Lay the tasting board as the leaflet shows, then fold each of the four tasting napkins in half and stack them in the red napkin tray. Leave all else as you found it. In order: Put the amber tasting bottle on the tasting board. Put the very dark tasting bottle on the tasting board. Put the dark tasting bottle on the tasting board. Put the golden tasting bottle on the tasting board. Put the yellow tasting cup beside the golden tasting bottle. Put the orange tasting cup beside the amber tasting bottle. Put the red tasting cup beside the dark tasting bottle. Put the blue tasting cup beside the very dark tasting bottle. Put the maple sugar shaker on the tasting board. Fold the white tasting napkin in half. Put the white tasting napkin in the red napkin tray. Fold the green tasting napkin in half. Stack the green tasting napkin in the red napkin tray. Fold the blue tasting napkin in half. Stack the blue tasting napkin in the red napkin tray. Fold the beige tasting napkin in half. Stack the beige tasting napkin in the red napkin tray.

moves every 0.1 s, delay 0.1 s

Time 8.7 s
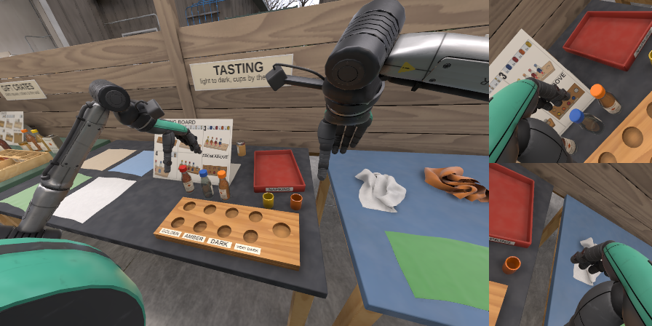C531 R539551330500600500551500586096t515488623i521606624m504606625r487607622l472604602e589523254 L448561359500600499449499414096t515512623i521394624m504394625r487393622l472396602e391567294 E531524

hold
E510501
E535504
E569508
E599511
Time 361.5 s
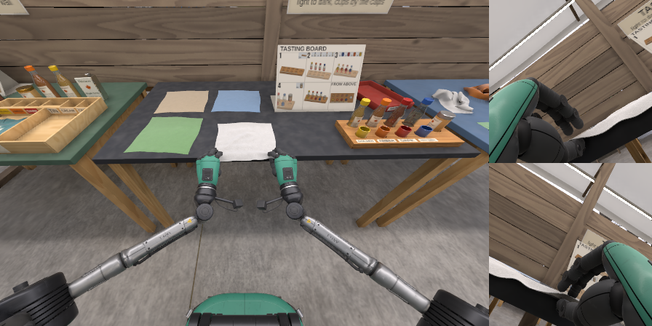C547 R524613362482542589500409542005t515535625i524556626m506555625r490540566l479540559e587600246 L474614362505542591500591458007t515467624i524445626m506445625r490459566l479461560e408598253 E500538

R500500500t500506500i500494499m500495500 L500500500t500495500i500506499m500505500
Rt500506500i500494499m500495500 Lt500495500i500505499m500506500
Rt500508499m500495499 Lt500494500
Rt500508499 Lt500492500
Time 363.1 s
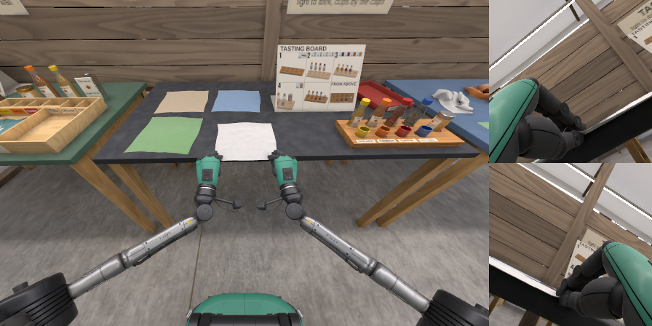C547 R524614362482542589500409542000t514543625i523548625m507550627r490541558l478541552e587600246 L474614362505542591500591458000t516459625i525453625m507453626r490459558l479460552e408598253 E500538

R499497498499500499500r500501499 L501497497499500500500l500499499
R499494497498500499500r500501499 L500494496497500500500r499499499
R499491495496500500500r500501499 L500490494496500500500r500499499l500499499
R500489494495500500500r500502499 L501488493495500500500
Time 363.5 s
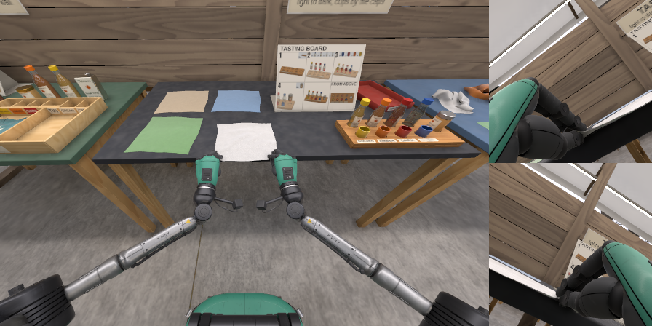C547 R524612361483544588499410544000t514543625i523548625m507550627r490542556l478542551e587600245 L474613360505544589500590455000t516459625i525453625m507453626r490458556l478459551e408597252 E500538

R500486494494500500500 L501486493494500500500
R500485493493500500500 L500485493493500499500r500499500
R500482493491500500500 L500483493491499500500
R500479492489500500500 L500480493489499500500e491492504
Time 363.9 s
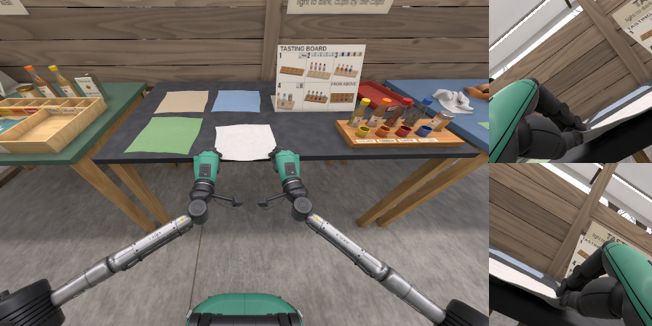C547 R524607358483552584500415553000t514543625i523548625m507550627r490543556l478542551e589599243 L474607357505553585500585447000t516459625i525453625m507453626r490457556l478458551e405596251 E500538

R500477492487500500500 L500477493487500500500
R500477493486500500500 L500477494486500500500
R499477494485500500500 L500477495485500500500
R499477495485499500500e514481522 L500477496485500500500
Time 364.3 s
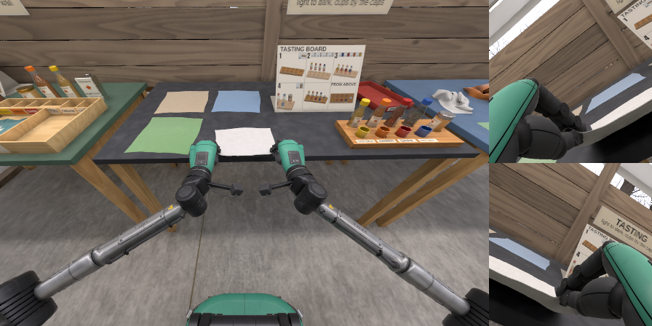C547 R524598355483567572500427568000t514544625i523548625m507550627r490543556l478542551e595594246 L474599354505568573501573432000t516459625i525453625m507453626r490457556l478458551e401593253 E500538

R500501500500500500500 L500501500501500500500t503468484
hold
hold
hold
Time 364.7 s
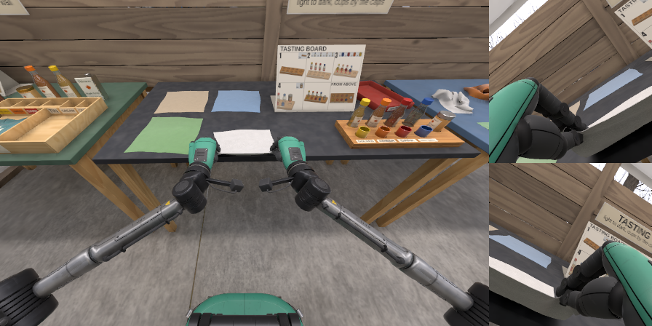C547 R524597355483568571500428569000t514544625i523548625m507550627r490543556l478542551e597593248 L474598354505570572500572430000t516459625i525452625m507453626r490457556l478458551e401593254 E500538

hold
hold
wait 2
R500497498498500500500 L500496499498500500500
R500493497496500500500 L500493499496500500500
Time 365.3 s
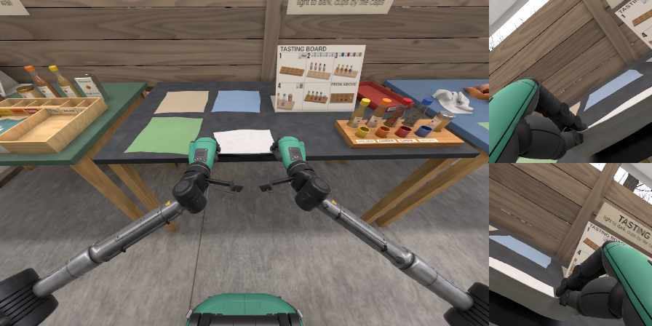C547 R524597355483568571500428569000t514544625i523548625m507550627r490543556l478542551e597593248 L474598354505570572500572430000t516459625i525452625m507453626r490457556l478458551e401593254 E500538

R500489496495500500500 L500489499495500500500
R500487496494500500500 L500488497494500500500
R500486495493500500500 L500486497493500500500
R500486495493499500500 L500486497493500500500
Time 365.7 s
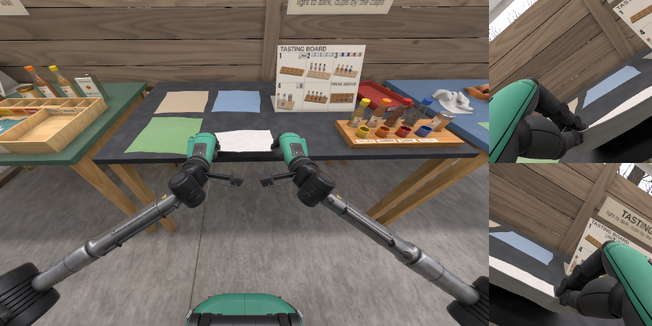C547 R524593353483573566501433574000t514544625i523548625m507550627r490543556l478542551e598591251 L474594353505574567501567426000t516459625i525452625m507453626r490457556l478458551e401591257 E500538

R500486495493499500500 L500485497493500500500e499493512
R500485495493500500500 L500486497493500500500e499492512
R500485495493500500500 L500486497493500500500
R500486495493500500500 L501486497493500500500
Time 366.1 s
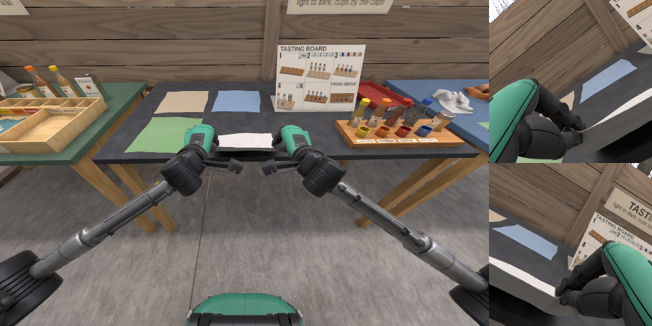C547 R524588351482579558500441581000t514544625i523548625m507550627r490543556l478542551e600587255 L474589352505581559501559419000t516459625i525452625m507453626r490457556l478458551e401589261 E500538

R500489495494499500500 L501489497494500500500
R499492496495499499500 L501491498496501500500
R500496498
hold
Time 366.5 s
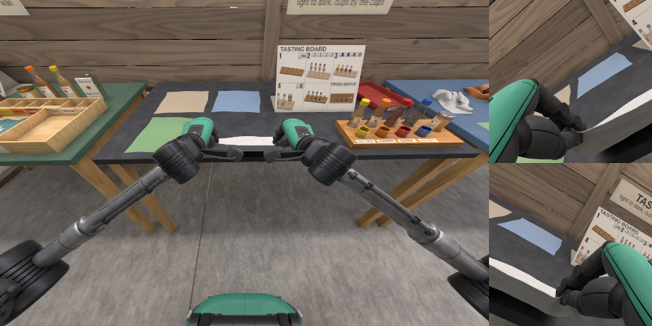C547 R524584349482584551500448586000t514545625i523549625m507550627r490543556l478542551e600585258 L474584350505585552500552414000t516458625i525452625m507453626r490457556l478458551e402587265 E500538

R500499500
hold
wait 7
R500500499 L500499499
R500499495 L500499497
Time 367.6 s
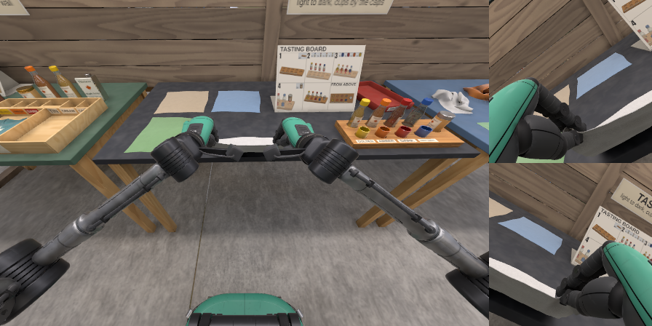C547 R524583349483585550499449586000t514545625i523549625m507550627r490543556l478542551e600585259 L474584350505586551500551414000t516458625i525452625m507453626r490457556l478458551e402587265 E500538

R500498491 L499498494
R500498488 L500498492
R501498489 L500498492
L500499496499499500500
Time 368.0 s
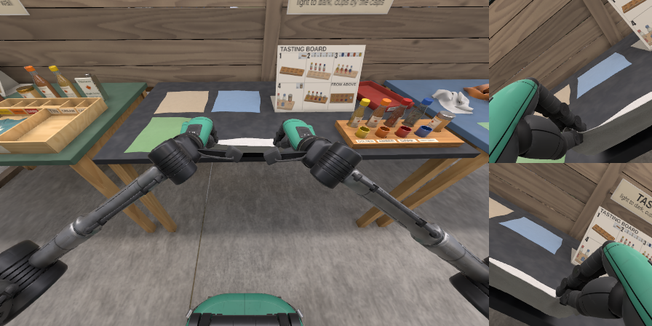C547 R524583345483585551499449586000t514545625i523549625m507550627r490543556l478542551e601585257 L474583348505586551500552414000t516458625i525452625m507453626r490457556l478458551e402587264 E500538

R500499500499500500500 L500499501
R499500508497500500500 L500500508497500500500
R499501517494500500500e494496515 L500501514495500500500
R500502525492500500500e491495521 L500502520492500500500
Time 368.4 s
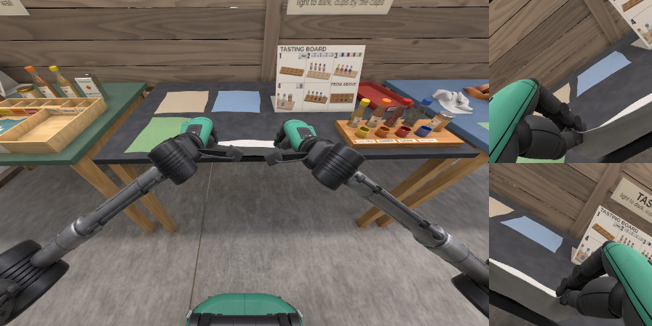C547 R524582345483585549499450587000t514545625i523549625m507550627r490543556l478542551e600585258 L474583349505587550500550413000t516458625i525452625m507453626r490457556l478458551e402587265 E500538

R500502529491500500500e488495523 L500502524491500500500
R500503530491500500500e486495523 L500503525491500500500
R499503528491500500500 L499502524491500500500
R499505524491500500500 L499504521491500500500
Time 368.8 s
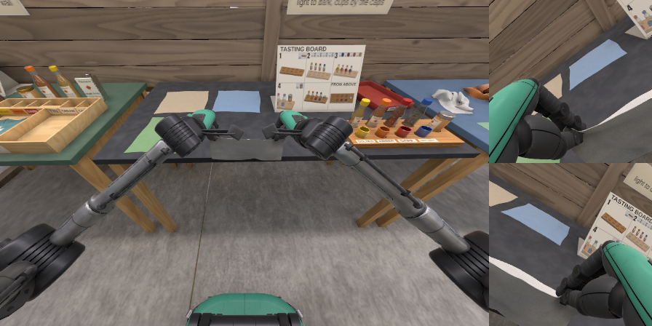C547 R524584356483591538500462592000t515545625i523549625m507550627r490543556l478542551e596582267 L474585358505592539501539408000t516458625i525452625m507453626r490457556l478458551e407585272 E500538

R499506522491500500500 L500506519491500499500
R500509521491500500500 L500509519491500499500
R500511520491500500500 L500511520491500500500
R500513519491500500500 L499512519491500500500
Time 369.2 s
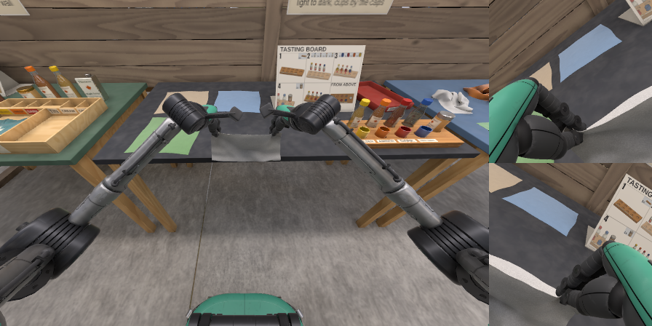C547 R524587366483595525500475597000t515545625i524549625m507550627r490543556l478542551e589580276 L474588366505597525501525403000t516458625i525452625m507453626r490457556l478458551e413582279 E500538

R500513518491500500500t504532484 L500513518491500500500
R500513517491500500500 L500513516491500500500
R500513515492500500500 L500513514491500500500
R500513514492500500500 L499513513491500500500
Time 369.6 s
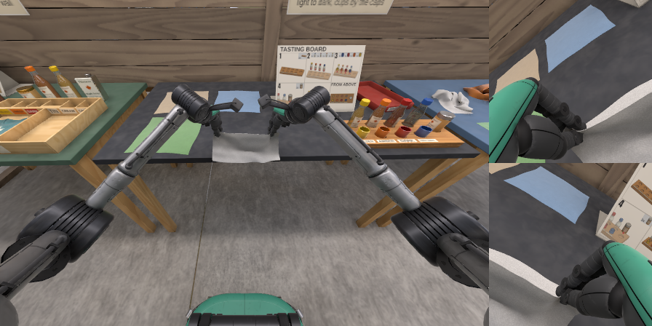C547 R524593373483598511500489599000t515545625i524549625m507550627r490543556l478542551e583578282 L474594373505599511500511401000t516458625i525452625m507453626r490457556l478458551e418579284 E500538

R500513513491500500500 L499513513491500500500
R500513512491500500500 L500513512491500500500
R499514510491500500500 L500513510492500500500
R499512508493500500500 L500511508493500500500
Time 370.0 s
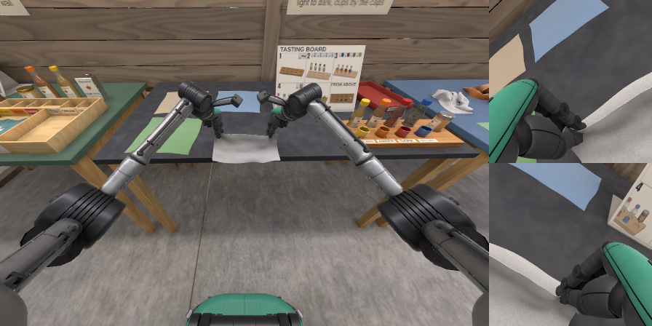C547 R524599379482598497499502600000t515546625i524549625m507550627r490543556l478542551e577575287 L474600378505600497500497400000t516458625i525452625m507453626r490457556l478458551e424576289 E500538

R500508506495500500500 L500508506495500500500
R500504503 L500504503
hold
R500499499
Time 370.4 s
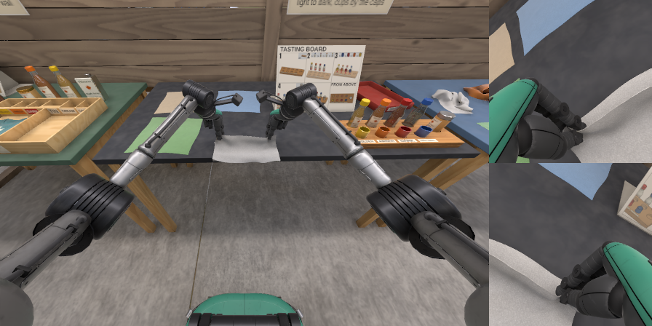C547 R524603381482598489499511599000t515546625i524549625m507550627r490543556l478542551e573573289 L474604381505599489500489401000t516458625i525452625m507453626r490457556l478458551e428574291 E500538

hold
hold
hold
hold
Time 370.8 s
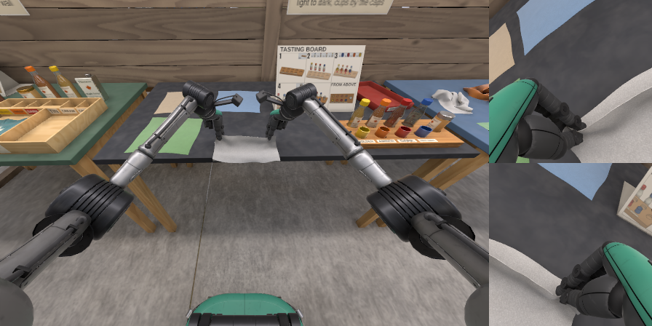C547 R524603381482598490499510599000t515546625i524550625m506550627r490543556l478542551e573573289 L474604381505599490500490401000t516458625i525452625m507453626r490457556l478458551e428574291 E500538

hold
hold
hold
R500501502499500500500 L500501501499500500500
R499502505498500499500 L499503502498500500500
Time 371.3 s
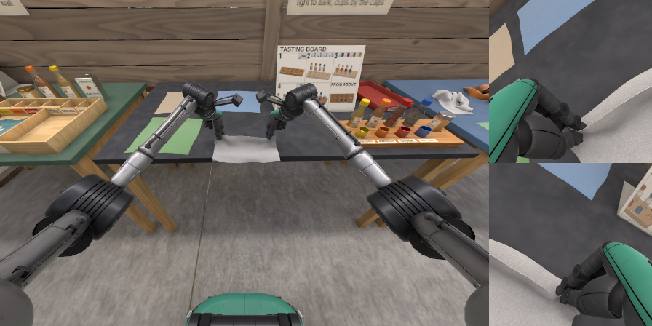C547 R524603381482598489499511599000t515546625i524550625m506550627r490543556l478542551e573573289 L474604381505599490500490401000t516458625i525452625m507453626r490457556l478458551e428574291 E500538

R498504507498500499500 L499505503497500500500
R498506508498500500500 L499506504
R498507508497500500500 L499507504498500499500
R499506508497500500500 L499507503497500500500
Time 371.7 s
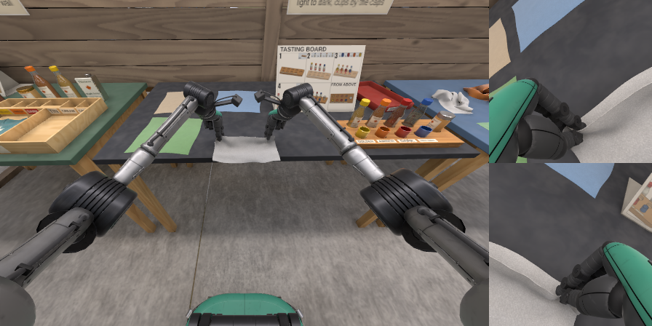C547 R523605384483597486499514599000t515546625i524550626m506550627r490543556l478542551e570571291 L474606382505599486500486401000t516458625i525452625m507453626r490457556l478458551e430573292 E500538

R499507507498500500500 L499507503497500500500
R500507506498500500500 L500508503497500500500
R500508505498500500500 L500508503497500500500
R500508505498501500500 L500508502498500500500
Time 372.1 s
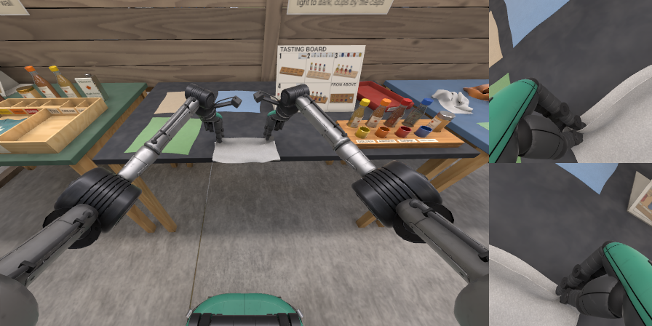C547 R523608387483597482499518598000t515546625i524550626m506550627r490543556l478542551e565568294 L473610383505598481500481402000t516458625i525452625m507453626r490457556l478458551e432571293 E500538

R500507504498501500500 L500508501498500500500
R500506502498500500500 L500506501
R500503501
hold
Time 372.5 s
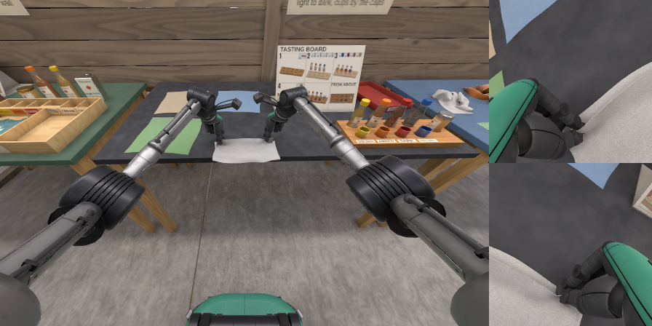C547 R523611388483596479499521598000t515546625i524550626m506550627r490543556l478542551e562566295 L473613384505598479500479402000t516458625i525452625m507453626r490457556l478458551e434570294 E500538

L500500500
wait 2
Rt503529486i495484493m498485490 Lt503472486i494513494m498512492
Rt502510495i499499499m500501498r500499502l501499502 Lt501490495i498500499m499498497r500501502l500501501
Rt500483500i502517501m501518499r500498507l500499504 L500499500t500514500i502482501m501481500r500501505l501502505
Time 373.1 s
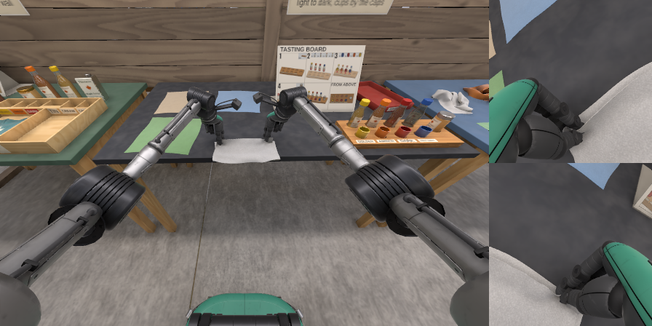C547 R523611388483596479499521598000t515546625i524550626m506550627r490543556l478542551e561566295 L473613384505598479500479402000t515457624i523450626m506453625r490457556l478458551e434570294 E500538

Rt500473500i500527500m501524499r500498506l501498507 Lt500527501i501472500m501469500r500502509l501502508
R500499500t500471501i499525499m499526499 Lt499532500i499473499m500470500r500502507
Rt500479500i498515498m499518499r500500502l500499504 Lt499518500i498484499m499484500l500501504
Rt500490499i499506499m499513499r500500502l500500502 Li499492499m500493500r500500502
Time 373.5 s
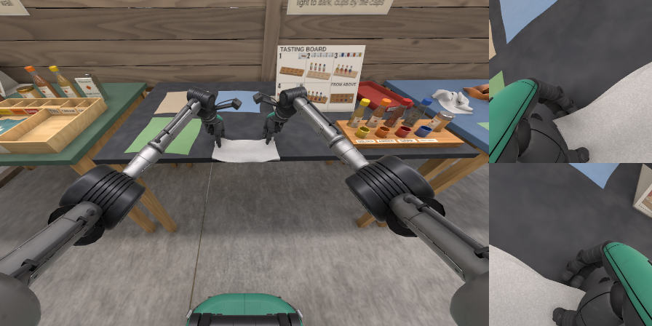C547 R523611388483596479500521598040t515520625i524576626m506574625r490541562l479539558e561566295 L473612384505598479500479402045t515484624i524424625m506423625r490459565l479461559e434570294 E500538

Rt499496500m500509500 Li499496500r500500501
Rr500500502 Lt500499500i500497500
Li500500501
Rt500501500m500503501 L500500500i500501500m500498501
R500499501r500499501 L500498501
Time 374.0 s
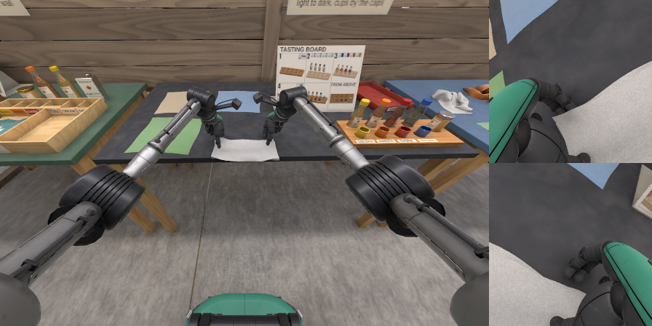C547 R523611389483596479500521598052t515514625i523579625m506582624r490541565l479539559e561566296 L473612384505598479500479402051t515486624i523419625m507420625r490460566l478461560e434570294 E500538

R500497502m500502502 L500497501i501501500
R500495503 L500495503
R500492503m500498501 L501492503i500501500m500501500
R500490503m500496500 L501490503
